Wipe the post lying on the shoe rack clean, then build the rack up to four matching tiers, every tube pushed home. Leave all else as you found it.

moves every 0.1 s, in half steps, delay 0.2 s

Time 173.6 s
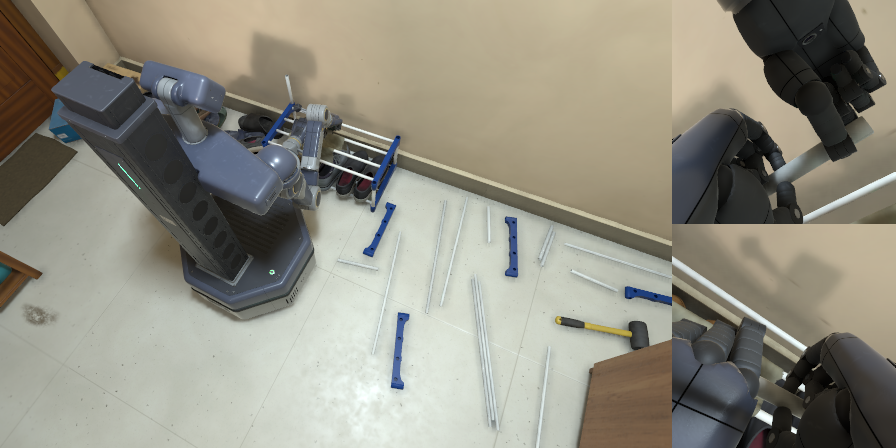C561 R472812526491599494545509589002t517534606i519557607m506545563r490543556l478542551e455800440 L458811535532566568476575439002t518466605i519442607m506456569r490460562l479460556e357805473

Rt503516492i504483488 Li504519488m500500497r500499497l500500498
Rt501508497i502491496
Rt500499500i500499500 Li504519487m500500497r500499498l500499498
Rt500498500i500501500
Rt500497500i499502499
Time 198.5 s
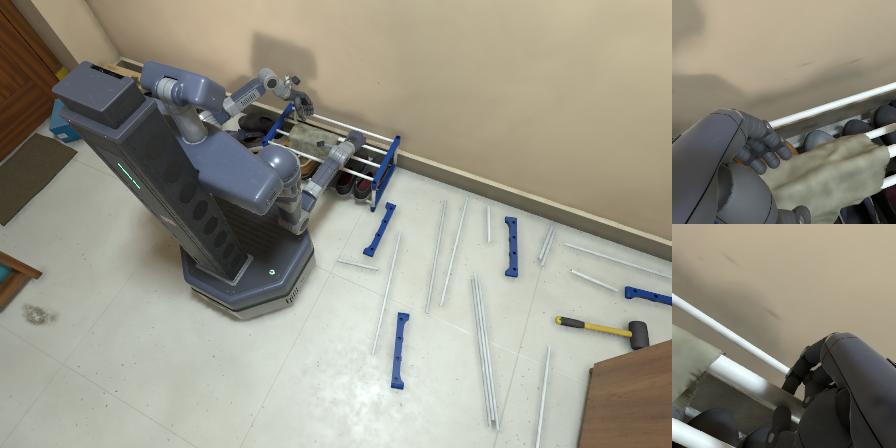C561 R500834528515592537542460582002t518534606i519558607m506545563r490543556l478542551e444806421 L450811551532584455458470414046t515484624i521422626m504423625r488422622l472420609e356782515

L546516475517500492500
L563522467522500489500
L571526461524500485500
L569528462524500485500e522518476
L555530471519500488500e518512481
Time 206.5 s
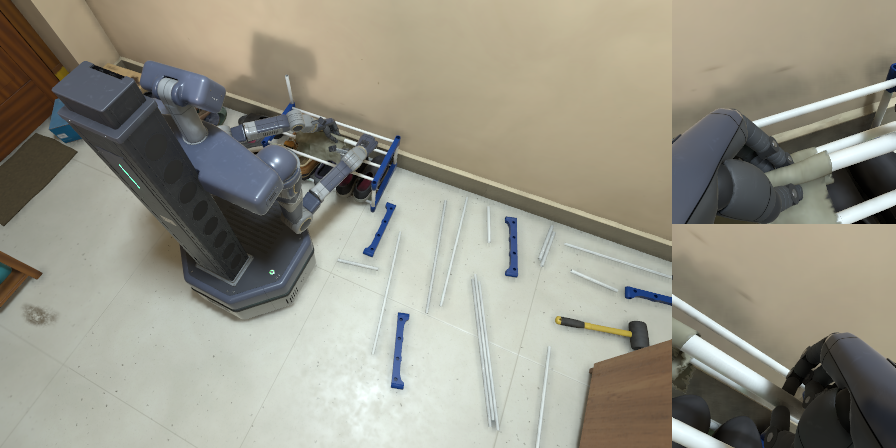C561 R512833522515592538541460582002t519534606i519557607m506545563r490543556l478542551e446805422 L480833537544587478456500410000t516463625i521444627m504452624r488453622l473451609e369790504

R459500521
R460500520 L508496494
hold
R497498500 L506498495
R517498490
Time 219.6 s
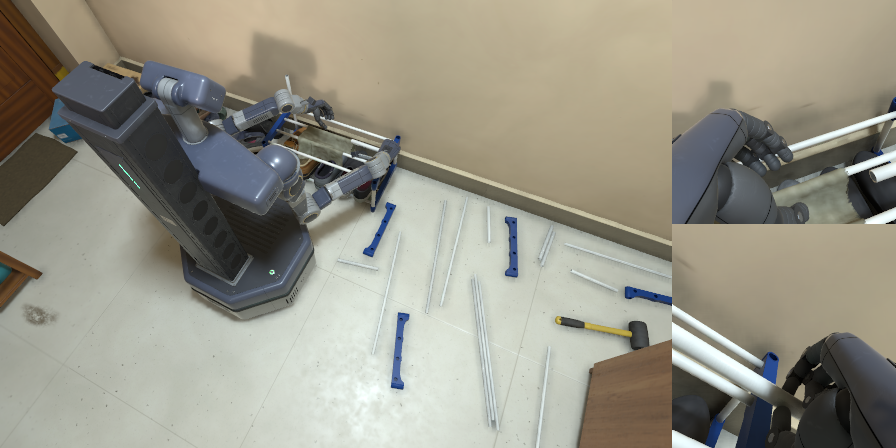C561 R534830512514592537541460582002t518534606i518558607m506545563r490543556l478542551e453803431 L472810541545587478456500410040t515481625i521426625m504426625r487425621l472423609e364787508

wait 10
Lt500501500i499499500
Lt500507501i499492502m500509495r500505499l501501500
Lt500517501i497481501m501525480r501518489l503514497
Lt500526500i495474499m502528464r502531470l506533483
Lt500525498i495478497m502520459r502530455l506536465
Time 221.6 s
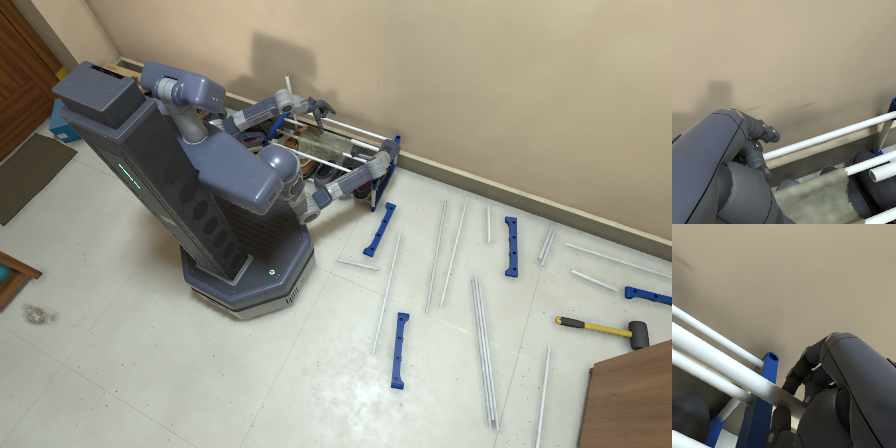C561 R534830512514592537541460582002t518534606i518558607m506545563r490543556l478542551e453803431 L472810541545587478456500410070t515511623i515395624m506457577r490460570l479461564e364787508

R502484493506498505500 L497496492505500504500t500485501i499511502l500500499
R509470488514494509500 L495492486514498505500t501484497i500512501e498500501
R514456482521492511500 L491488479520496507500t500487491i500512494
R517444477526490515500 L491484474526494511500t501487483i500511490
R518440474529488518500 L490484470527494512500t501491486i501512483
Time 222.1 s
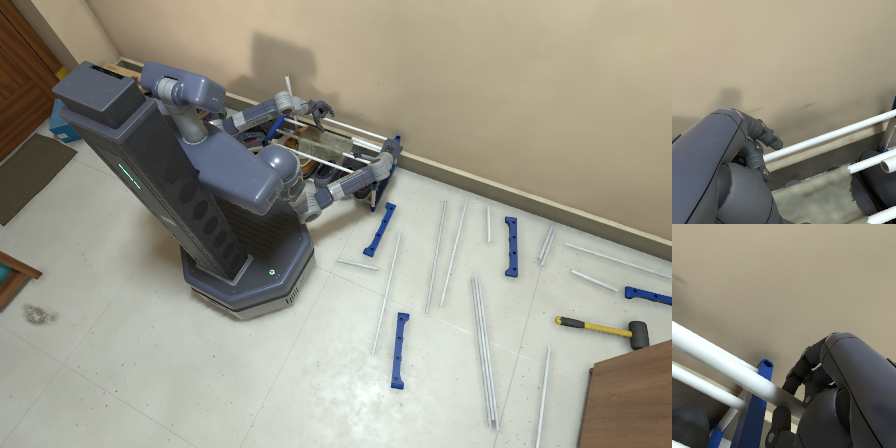C561 R535825510509589544541456580002t518534606i518558607m506545563r490543556l478542551e454803431 L471810539542589485457505410049t515495623i515407626m506457574r490460567l479461560e364787509

R518438474530488520500 L490484470530496513500t501489490i501511487
R519438473530488520500 L490484470530496513500t501491496i502510492
R519440473530488520500e541480524 L489484468530494513500t500496499i501503498
R518440474530488520500 L489484468530494513500t500497500i501505500
R519438478529488518500 L490486470527494512500i500503500
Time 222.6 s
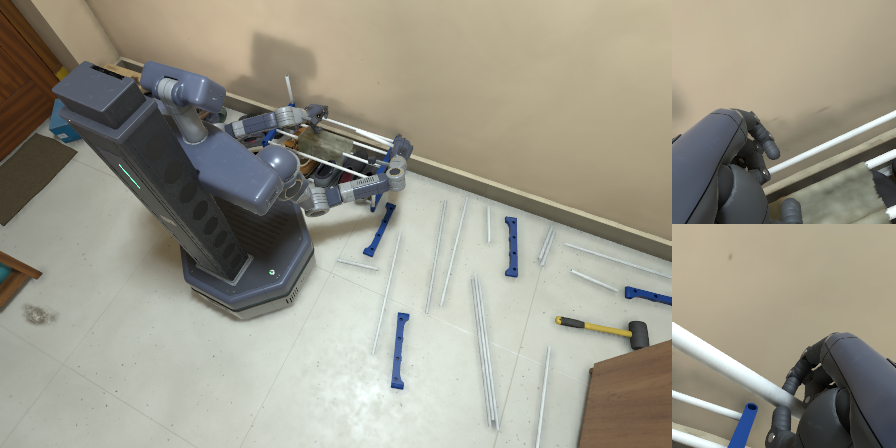C561 R540808504488573567542443570002t518534606i518558607m506545563r490543556l478542551e463800435 L468805532532594512460525412023t517479606i516426608m506457574r490460567l478461560e366789506

R521438481526488518500 L491488472527494512500
R526436495515486516500 L492488476523496510500t500502500
R538432517501484512500 L492490483516498508500t500499499i501504499m500500498r500500498l500500499e514492505
R546428538489482508500 L494494489511498504500t500500499i500501500m500499500r500500499
R551426551476480505500 Lt500497499i500503499m500500499r500500499
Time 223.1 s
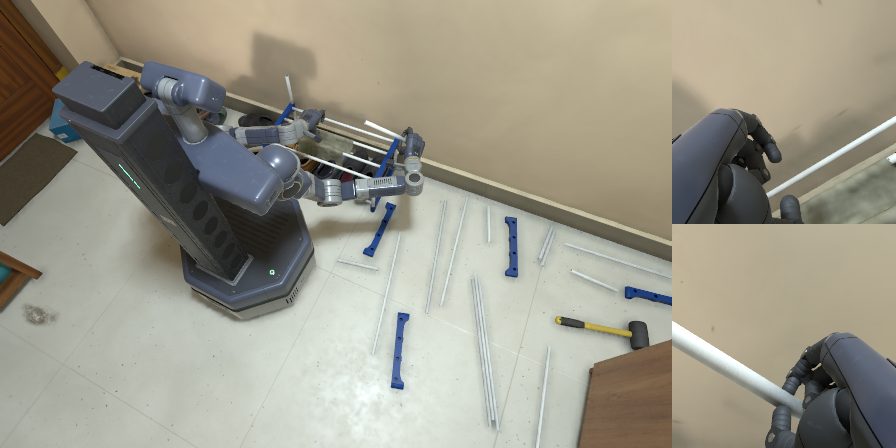C561 R546791501468554578544436563002t518534606i518558607m506545563r490543556l478542551e476794440 L465802526521591536460541418020t517478607i517429608m506457574r490460567l478461560e370788505

R544434555470482503500 L499498498t500499500i499498500m500500501r500500501l501500501
R522454546467488500500 Lt500500501
R493482533466492495500
R459510519465498494500
R436530508464502492500
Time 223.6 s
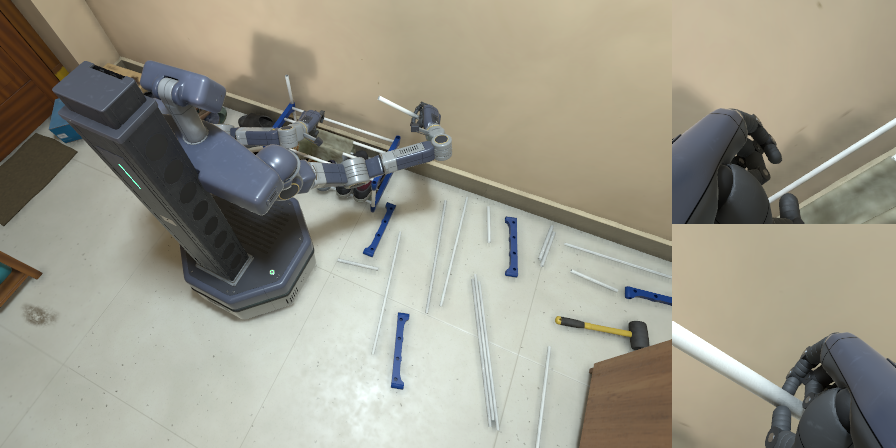C561 R555776513455569556535455582002t518534606i518558607m506545563r490543556l478542551e499772446 L465801525519590539460543419018t517476606i517430607m506457574r490460566l479461560e371788505

R428540504464502492500
R425542504464502492500
R424544502464502492500
R424544502462502493500
R427542503462502493500
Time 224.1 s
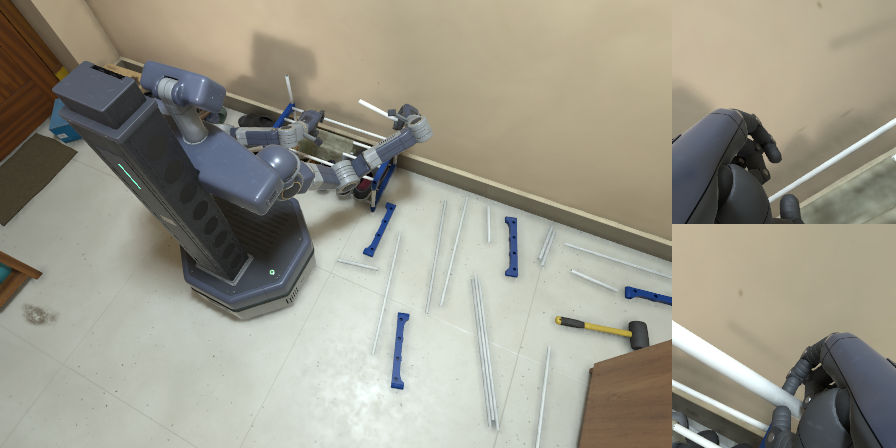C561 R537786514461587530534484593002t518534606i518558608m506545563r490543556l478542551e489780448 L465801525519590539460543419019t517477607i517429607m506457574r490460566l479461560e371788506

R427544503464500492500
R425544504464500492500
R425544504462502493500
R425544504462502493500
R427546503464502492500
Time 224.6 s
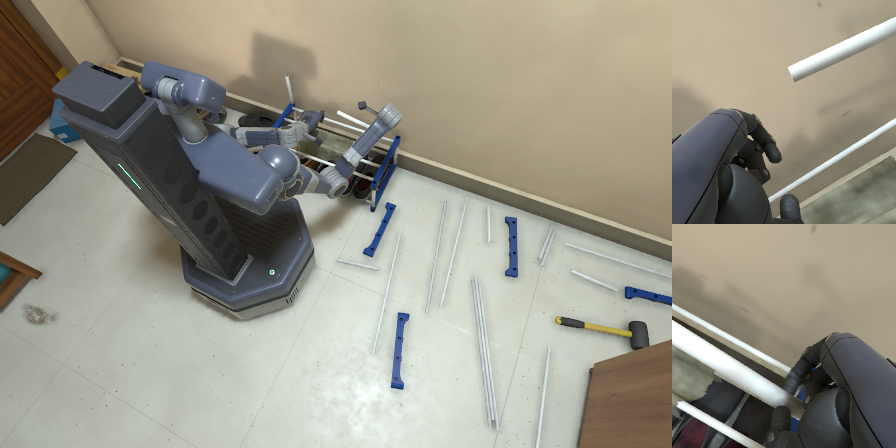C561 R517799513468595498535514592002t518534606i518558608m506545563r490543556l478542551e479788448 L465801525519590539460543419019t517477607i517429607m506457574r490460566l479461560e371788506

R431544502467502493500
R440536503471502495500
R457526503478500497500
R473514501486500498500
R487506500
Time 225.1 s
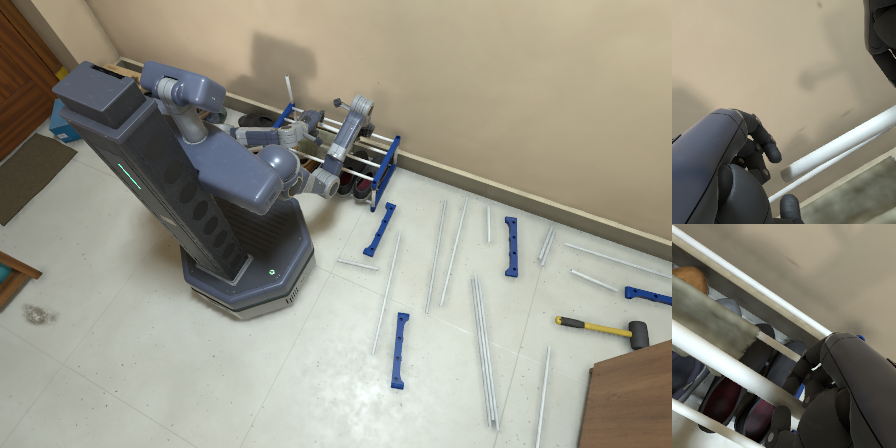C561 R499811513474591469539539583002t518534606i518558608m506545563r490543556l478542551e471791449 L465801525519590539461543419019t517477607i517429607m506457574r490460566l479461560e371788506

R497500500
hold
hold
L501508504499500498500
L502520509498502497500
L502532513499502496500
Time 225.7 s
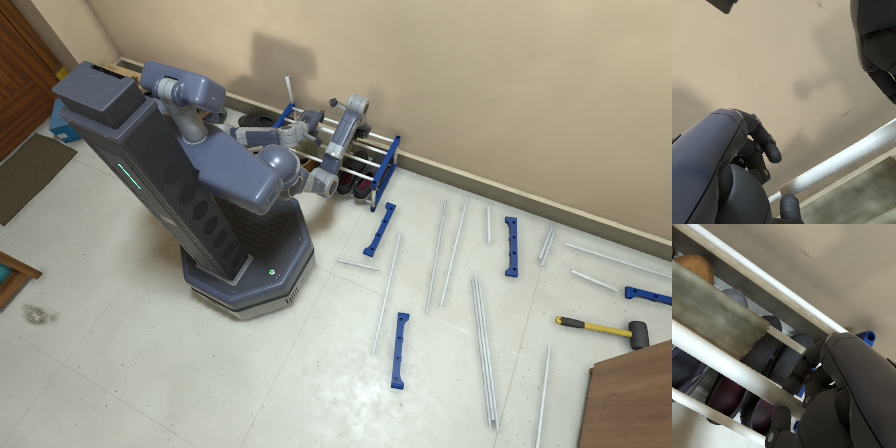C561 R497812513474590465539543581002t518534606i518558608m506545563r490543556l478542551e470791450 L465801525519590539461543419019t517477607i517429607m506457574r490460566l479461560e371788506

L503538518498502494500
L505538516
L505532514499502498500
L504522509
L502514506
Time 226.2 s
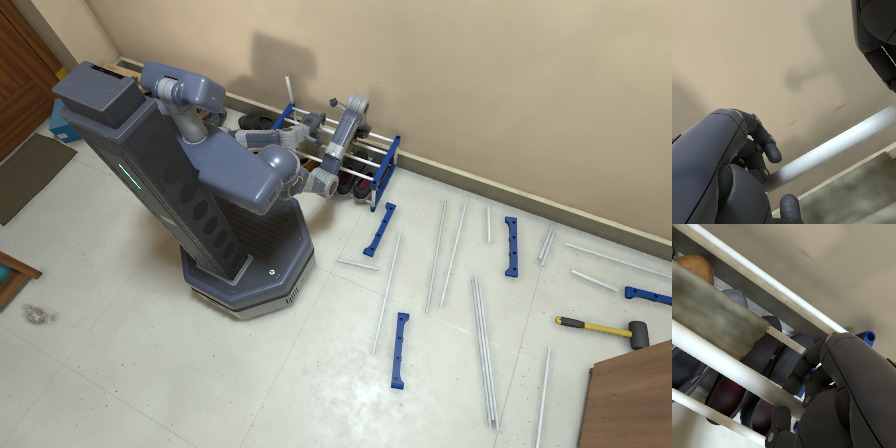C561 R497812513474590465539543581002t518534606i518558608m506545563r490543556l478542551e470791450 L466810529523590537461543419019t517477607i517429607m506457574r490460566l479461560e368790504

Rt501518489i504481488 L502506503
hold
hold
Lt501496500i501504501
Lt501495500
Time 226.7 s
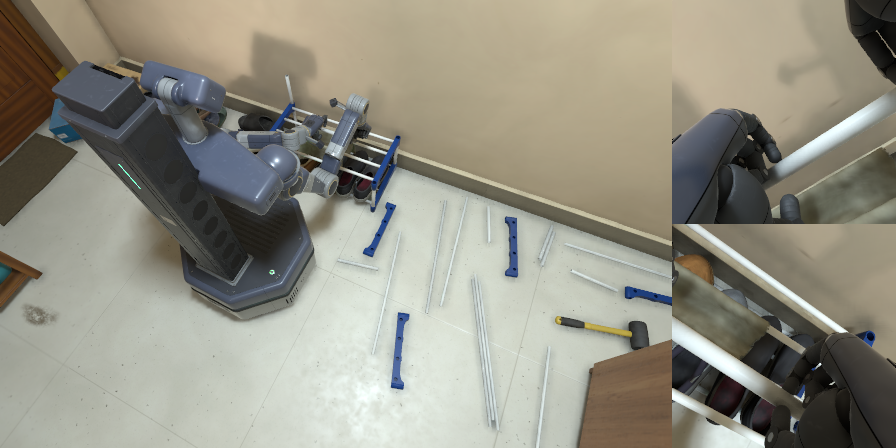C561 R497812513474590465539543581002t518534606i518558608m506545563r490543556l478542551e470791450 L467814531523590536460543419019t517477607i517429607m506457574r490460566l479461560e367791503

Li501505500
Li500505500
Li500505500
Lt500499500i500505500
Lt500497500i501505500
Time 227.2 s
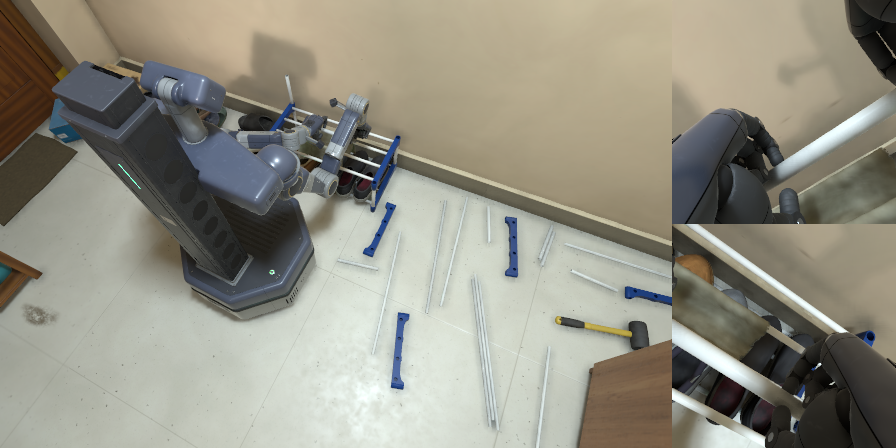C561 R497812513474590465539543581002t518534606i519558608m506545563r490543556l478542551e470791450 L467814530523590536460543419011t518472607i518435608m506457574r490460566l479461560e367791503

Lt500496500i501505500
Lt500496500i501505500
L499500498t500496500
Lt501494497i501507496m500500499r500500498l500500499
Lt502487492i503514490m500500497r500500497l500500497
Lt502481488i504519486
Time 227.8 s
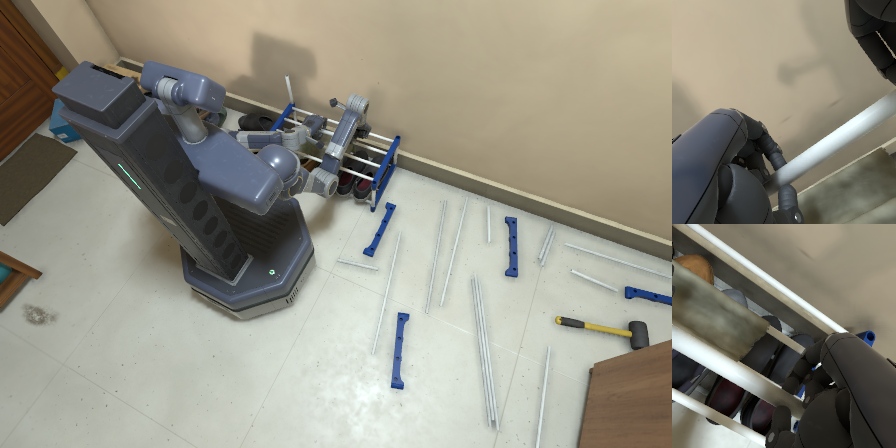C561 R497812513474590465539543581002t518534606i519558608m506545563r490543556l478542551e470791450 L467814530523590536460543419004t517468607i519441609m506457574r490460566l479461560e367791503

Li504517488m500500497r500500497l501500497
Lt502480490i504519489m500500497r500500497l501499497
Lt502481490m500500497
Lm500500497r500500497l500500498
Rt501514493i503485491 Lt502481489i504519487m500500497r500500497l500500498
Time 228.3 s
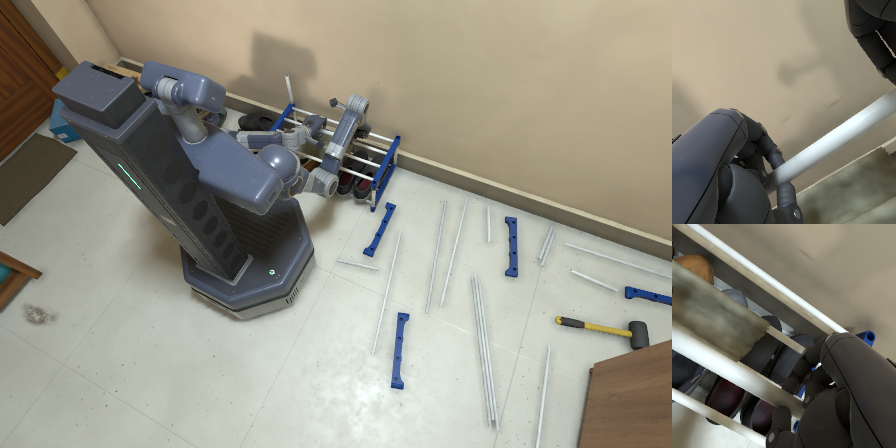C561 R497812513474590465539543581002t518534606i519558608m506545563r490543556l478542551e470791450 L467814530523590536460543419002t518466606i519443607m506456569r490460562l479460555e367791503

Rt500505498i501494498
Rt500499500i500501500 Lm500500497r500499497l500499498
Rt500498500i500502500
Rt500497499i500502499
Rt500496499i500503499 Lm500499498r499499499l500499499
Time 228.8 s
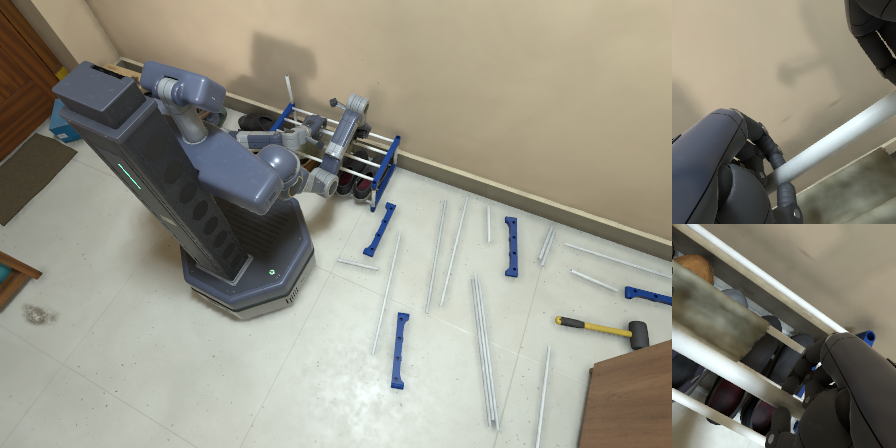C561 R497812513474590465539543581004t517533607i518560609m506545563r490543556l478542551e470791450 L467814530523590536461543419001t518466606i519443608m506456565r490459558l479460553e367791503

Rt499488500i498513499m500499505r500498504l500498504
Rt499487500i498514499m500498507r500499504l500499503
Rt499491501m500498508r500498507l501498506 Lr500499499
Rt500497500i500504500m500500506r500500504l501499503
Rm500501504r500500504l500500502
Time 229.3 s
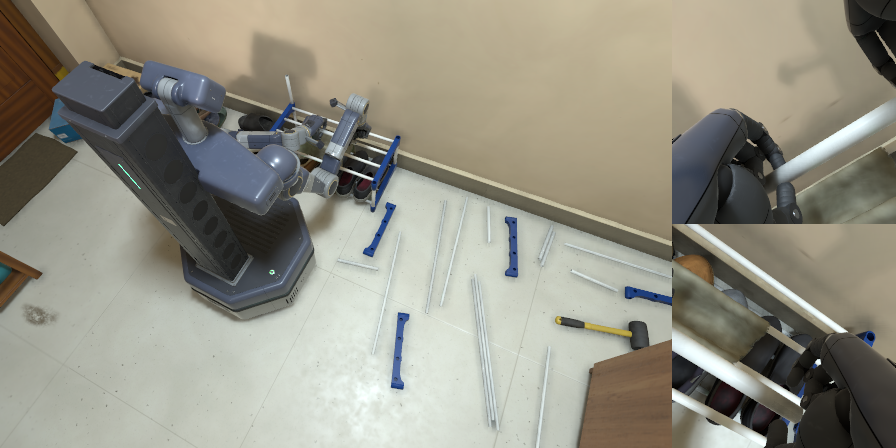C561 R497812513474590465539543581023t517520606i517573607m506543568r490542559l478540554e470791450 L467814530523590536460543419002t517466606i519443608m506455563r490458557l478458551e367791503

R504496499m500501503r500500502l500500502
R513492498r500500502
R522482496
R530472497r500499501l500500502
R537464499r500499501
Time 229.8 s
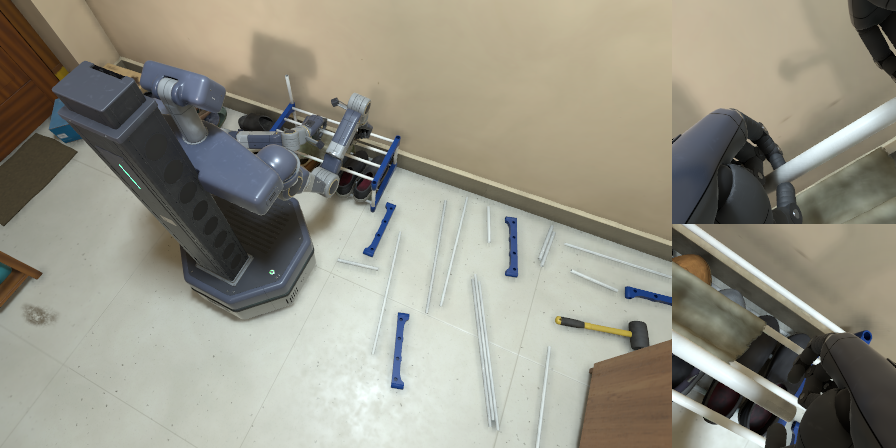C561 R499811513474590465539543581025t517519606i517575608m506543574r490541564l478539558e471791450 L467814530523590536460543419002t517466606i519443608m506455563r490458556l478458551e367791503

R538458501
R531462501r500500501
R521474501
R511486502
hold
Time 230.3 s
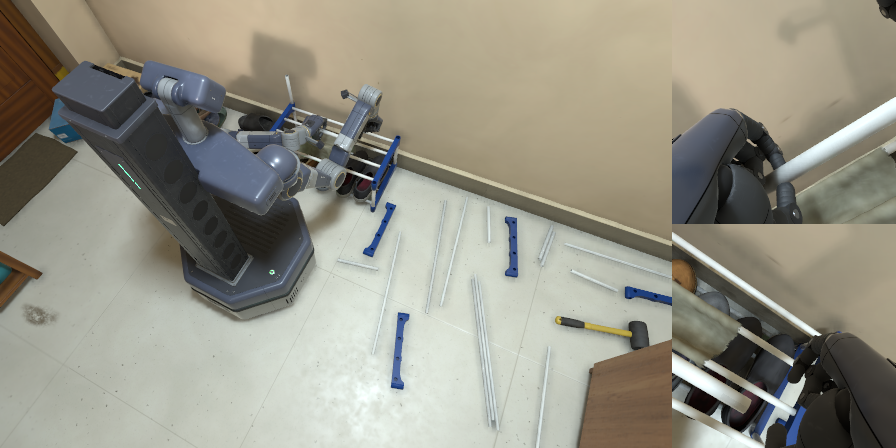C561 R509802513474590465539543581025t517519606i517575608m506543574r490540566l478540559e477785454 L467814530523590536460543419002t517466606i519443608m506455563r490458556l478458551e367791503

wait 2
Rt500500501i499501502m500500501
Rt501496508i499507510m499501511r500500503l501499501
Rt501486516i501519517m498511533r499501525l502497513
Rt498475516i502523514m498539547r496526551l499509538
Rt498474509i504519507m498559539r496552552l494540547
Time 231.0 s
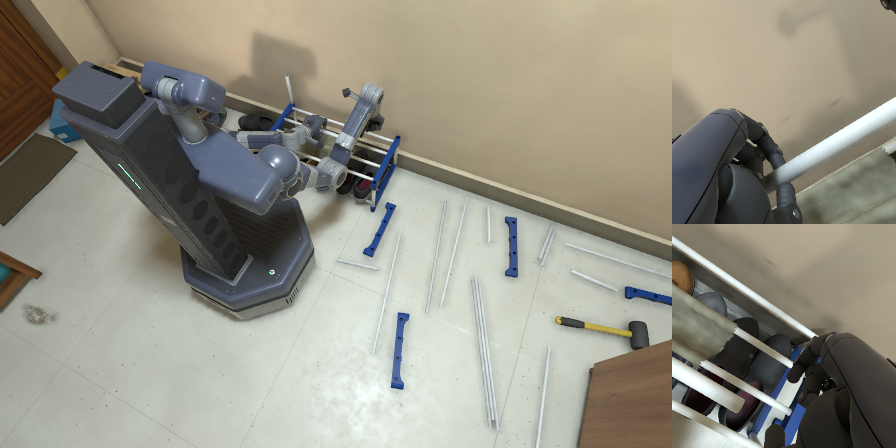C561 R509801513474590465539543581030t517517611i516580614m506543580r490540568l479539560e478783455 L467814530523590536460543419002t517466606i519443608m506455563r490458556l478458551e367791503

Rt499483502i504509501m499552519r498564530l491566529
Rt499493499i503506499m500525503
Rt499497499m500510499l499527495
Rr501507498l501509495
R495500504503500500500t500509501i500489501m500493500r500493499l501491504 L492500506
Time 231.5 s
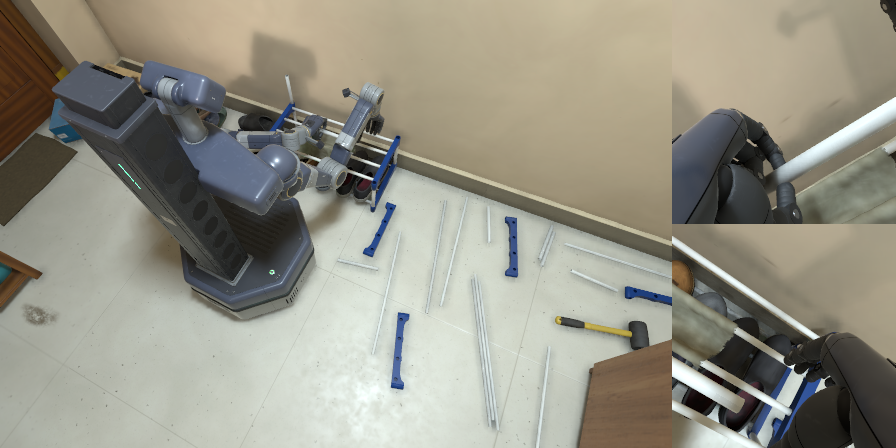C561 R509801513474590465539543581096t516489623i521604625m504602626r487603623l471599605e478783455 L467814530523590536460543419002t517466606i519443608m506455563r490458556l478458551e367791503

R484504512504500502500t500514501i500484501m500488500r500489500l500492504 L480504513497500500500e479502506
R468510527508502504500t500515501r500488500l500494503 L461510525494500502500
R451514542514506509500t500512500i500489500m500488500r500488500l500492502 L440516540490500507500
R439518552517506512500t500512500i500488500m500488500r500489500l500488502 L426520551489500508500
R431518555518506514500t500512500i500488500m500488500r500488500l500488501 L419522556488500507500e432510489
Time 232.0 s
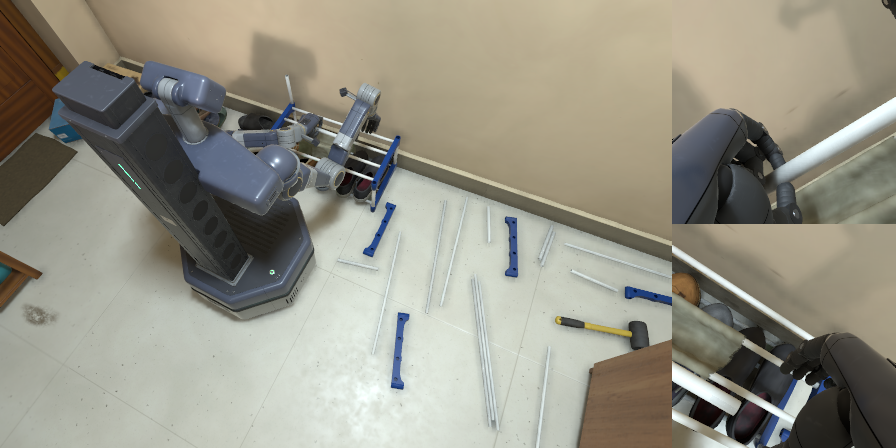C561 R504803518471591470539540583074t515502624i521590625m504593625r488594622l472594608e476785455 L461816535522592534460540418002t517466606i519443608m506455563r490458556l478458551e362791504

R427520553518508517500t500505500i500495500m500494500r500494500l500493499 L417522556486500508500e433504491
R426518551518510517500t500503500i500497500m500495500r500495500l500499499 L415524557486500508500e440502490
R425516547516510518500t500503500m500496500r500496500l500499500 L416524558487500510500e444498492
R427512543516510518500t500507499i500495499m500498499 L416522558487500510500e449494496
R438510534515508516500t500502500i500499500m500498500l500499500 L418522557486498508500e453488501
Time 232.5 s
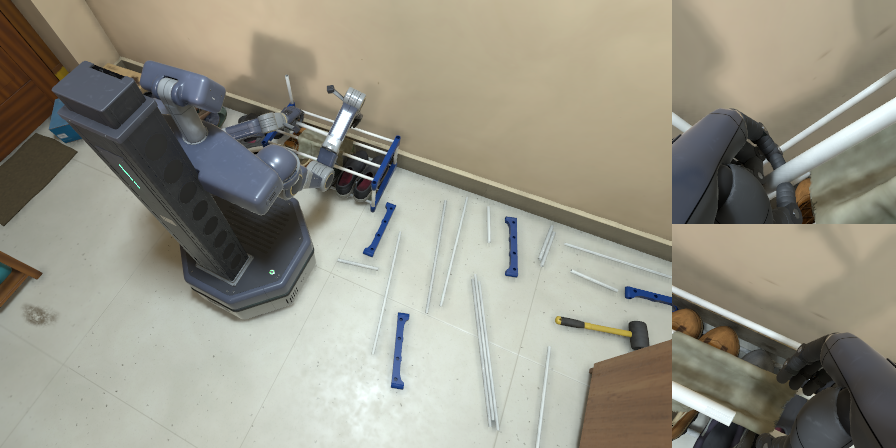C561 R484808533456589488540532586051t515513624i521578625m504580626r488581622l472580609e467789455 L438823550515597522457526413002t517466606i519443608m506455563r490458556l478458551e344794500

R454506522510506513500t500507499i500496499m500497499 L415524557486498508500e455486504
R474502512505504506500t500498500i500502500m500499500 L415524557487500510500e459482509
R491500504502502503500 L416524558487500510500e462478513
L419522556487500510500e466476515
L423520554488500507500e470476517
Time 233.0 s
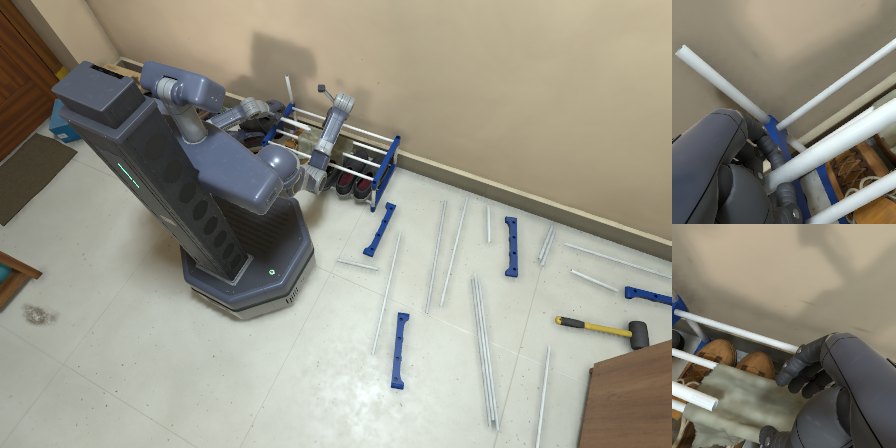C561 R471810541446584498542529586042t515519624i521575625m504576625r488578622l472579609e460792454 L415830565506599509456511411002t517466606i519443608m506455563r490458556l478458551e331791500

L435518544489498506500e476478515
L454512532494498505500
L473506518497500502500
hold
hold
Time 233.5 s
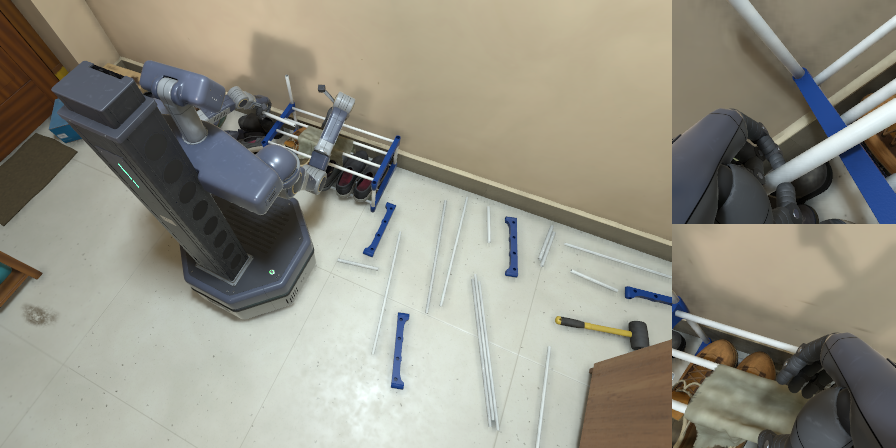C561 R472810541446584498542529586046t515516624i521577625m504577625r488578622l472579609e460792454 L397835577500600500456500410002t517466606i519443608m506455563r490458556l478458551e324785504

hold
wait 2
Lt503482490i504519486r500499500
hold
hold
L503494498504500509500
